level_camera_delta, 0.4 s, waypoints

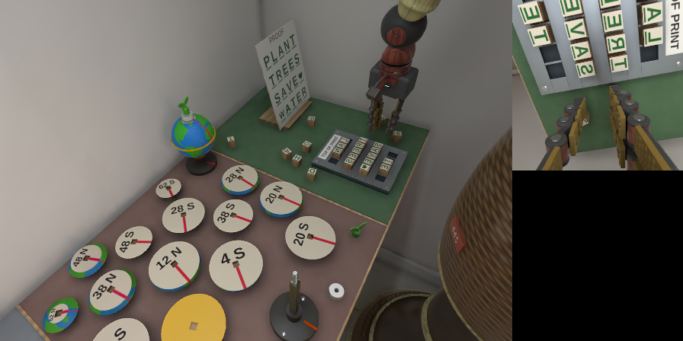R 298 528 649, 11 99 12, -74 0 68, 28. Base. Camera 602, -6 72 69, 100 8 0

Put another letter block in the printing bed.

R525506593489553515500 B500500500
